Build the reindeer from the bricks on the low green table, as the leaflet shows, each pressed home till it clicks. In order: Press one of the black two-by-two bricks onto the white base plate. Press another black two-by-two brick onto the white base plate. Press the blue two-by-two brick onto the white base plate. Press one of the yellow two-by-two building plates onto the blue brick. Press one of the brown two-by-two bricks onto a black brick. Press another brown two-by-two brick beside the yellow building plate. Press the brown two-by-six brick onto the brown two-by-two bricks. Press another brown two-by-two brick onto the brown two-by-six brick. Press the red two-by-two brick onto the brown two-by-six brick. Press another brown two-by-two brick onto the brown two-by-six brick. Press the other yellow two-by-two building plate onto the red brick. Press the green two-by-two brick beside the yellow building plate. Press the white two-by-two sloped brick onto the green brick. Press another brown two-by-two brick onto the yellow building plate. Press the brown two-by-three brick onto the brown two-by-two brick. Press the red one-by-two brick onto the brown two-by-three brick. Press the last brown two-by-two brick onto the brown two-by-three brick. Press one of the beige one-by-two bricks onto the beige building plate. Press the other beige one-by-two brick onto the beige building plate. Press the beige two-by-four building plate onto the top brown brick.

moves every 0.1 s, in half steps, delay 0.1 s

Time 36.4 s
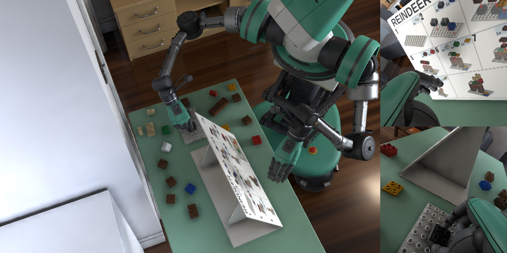C557 R469879492521598504536496407013t517529624i515568625m507545563r490543556l478542551e473837591 L550848429500600501560500580096t515512623i521394624m504394625r487393622l472396602e624861449

R502530501
R502534501
hold
hold
hold
R502522501t501521494i503479494
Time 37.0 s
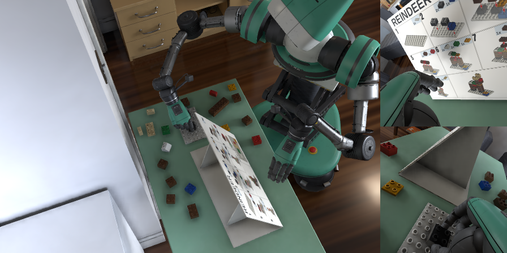C557 R469879492520598504536496407013t517529623i515568625m507545563r490543556l478542551e473837591 L551848429500600501560500580096t515512623i521394624m504394625r487393622l472396602e624861449

R502512501t499500500i500500501
R500506500t500499500i500501500e500492504
R499500502t500499500i500501500
R499492502t500498500i500501499
R500486500t500498500i500502500
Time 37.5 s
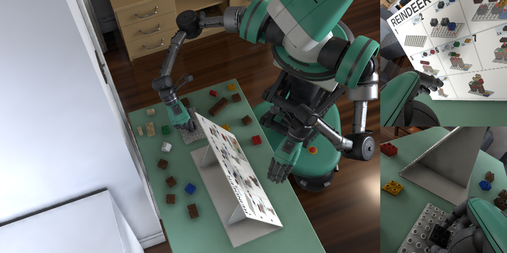C557 R469879492521598505537497407017t517526624i514571625m507545563r490543556l478542551e472836591 L550848428500600501560500580096t515512623i521394624m504394625r487393622l472396602e624860449

R500480500t500498500i500502500
R502480501i500501500
R502482501t499496500i500499500m500499503r500499502l500499502
R500484500t499497500m500500506r500499503l501498503
R500488500m500500506r500498507l501498506
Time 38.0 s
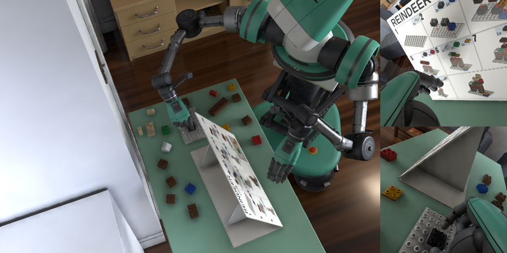C557 R469875492521598504536496407020t516523624i514572625m507544565r490542557l478541552e472834591 L550848428500600501560500580096t515512623i521394624m504394625r487393622l472396602e624860449

Rm500500506r500499506
Rm500499505l500500503
Rr500500502l500500502
Rt499501500i500498500m499500503r500500503l500500502
R503500499500502509500t499503500i500495500
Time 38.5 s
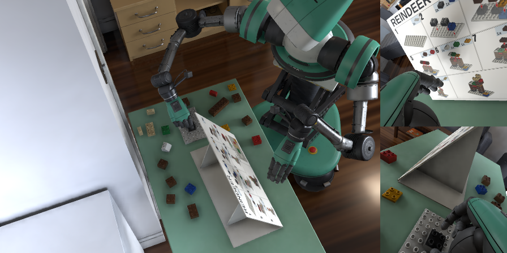C557 R469873492521598504536496407021t516522624i514572625m507543573r490540564l478539558e472834591 L550848428500600501560500580096t515512623i521394624m504394625r487393622l472396602e624860449

R505500498501504519500
R505500498500504516500t500503501i500495500
Rt500503501i500495500
R502502501t500503500i500495500
Rt500505500i501495500
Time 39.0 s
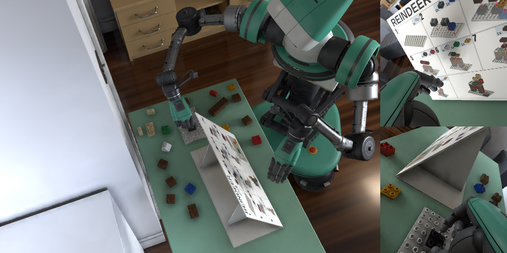C557 R470874492512599504535500406013t515526625i515565625m506543574r490540566l478540559e472833593 L550848428500600501560500580096t515512623i521394624m504394625r487393622l472396602e624860449

R500502500t500505500i501495500
Rt500504500i501495500
Rt500505500i500495500
Rt500505500
R500502500t500505500
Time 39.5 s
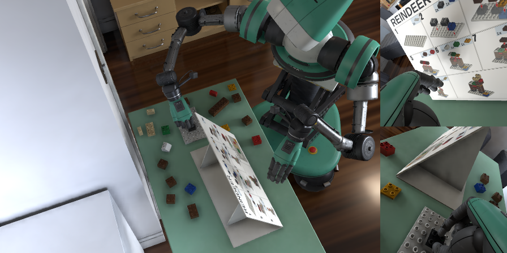C557 R470874492512599504535500406003t515533624i516557626m506543575r490540566l478540559e472833593 L550848428500600501560500580096t515512623i521394624m504394625r487393622l472396602e624860449

R500504500t500503499i501496499m500500499
R502508501t501508497i502491497m500500498r500500498l501500499
R502510501t500501500i500501500m501500500r500499500l501500500
R502512501m500500501r500500501
R500510500m500500501r500500501
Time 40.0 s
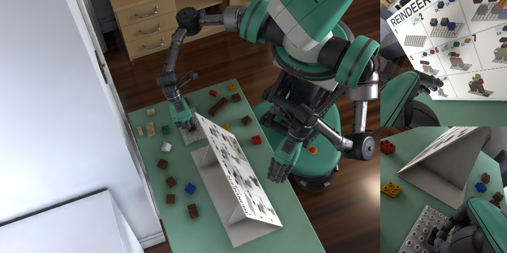C557 R470875492512599504534499406000t516538624i517552624m506543574r490540565l479539559e472833593 L550848428500600501560500580096t515512623i521394624m504394625r487393622l472396602e624860449

R500510500t500501499i500501500
Rt500505498i501496499m500500497r500500498l500500498
Rt500509497i501493498r500500497
Rt500512496i501490496m500500497r500500497l500500497
Rt500511496m500500497r500500497
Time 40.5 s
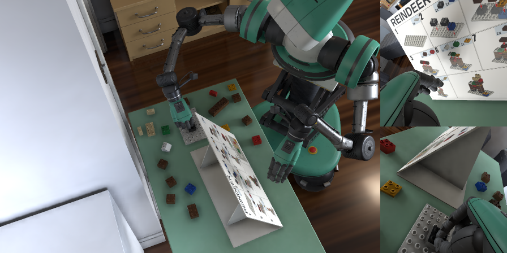C557 R470876492512599504534499406000t516540623i517551624m506543572r490540564l479540558e472833593 L550848428500600501560500580096t515512623i521394624m504394625r487393622l472396602e624860449

R500512500t499497502i499506502m500500502r500500502l500500502
R500514500t499496502r500500502l500500502
Rr500500502
Rt498495502m500500502r500500502l500500501
R498502499500500500500i499504501
Rt498494501i499505501
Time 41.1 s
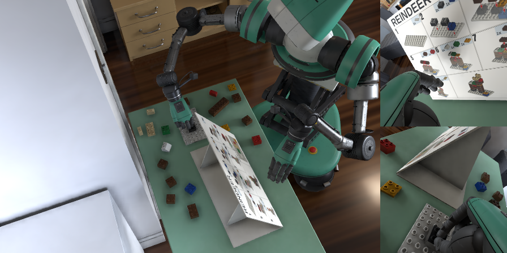C557 R470876492512599504534499406000t516540624i516553625m506543574r490540565l478540559e472833593 L550848428500600501560500580096t515512623i521394624m504394625r487393622l472396602e624860449

Rt498494501i499505501
Rt499499500
Rt500502499i499505501
Rt501499499i499509501
Rt501492500i498515501
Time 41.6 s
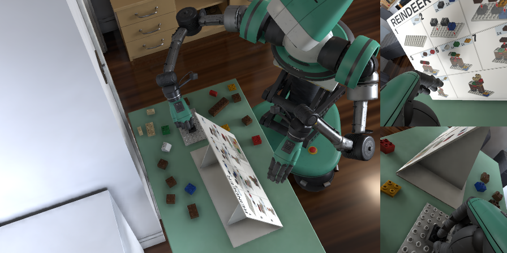C557 R469876492512599503534499406000t514535625i516556625m506543574r490540566l478539559e472833593 L550848428500600501560500580096t515512623i521394624m504394625r487393622l472396602e624860449

Rt501486500i499522500
Rt500484500i499527498
Ri500523498
Rt500489500i500519498
Rt499488501i499516500
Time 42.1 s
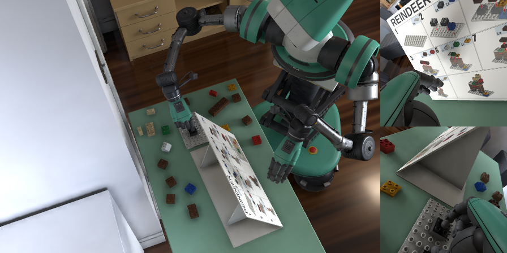C557 R469876492512599503534499406019t515526624i515576623m506543575r490540566l478539559e472833593 L550848428500600501560500580096t515512623i521394624m504394625r487393622l472396602e624860449

Rt499485501
R501496498t499484501
R501480498501502498500t499482501i499513501
R499468490502506496500t500482501i499510501
R492464461501516494500t500500501i500491502
